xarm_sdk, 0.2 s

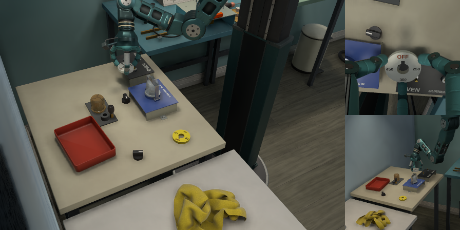R 386 -284 113, 3 -6 -100, -59 -80 3, 58, tips 0 -37 152, 33 19 152, -32 19 152. Base. Camera 1097 646 896, -54 -51 -67, -71 71 4
arm.set_servo_cartesian([386.3, -284.3, 113.1, 178.1, -3.6, -36.4])
arm.set_gripper_position(336)
arm.move_thumb(0.0, -36.8, 151.9)
arm.move_index(33.2, 19.1, 152.0)
arm.move_middle(-32.5, 18.7, 151.9)
base.move(0.0, 0.0, 0.0)

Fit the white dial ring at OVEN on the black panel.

arm.set_servo_cartesian([349.9, -301.6, 107.9, 179.3, -1.1, -45.4])
arm.set_gripper_position(251)
arm.move_thumb(0.0, -30.3, 149.9)
arm.move_index(23.7, 13.5, 149.5)
arm.move_middle(-23.3, 13.2, 148.8)
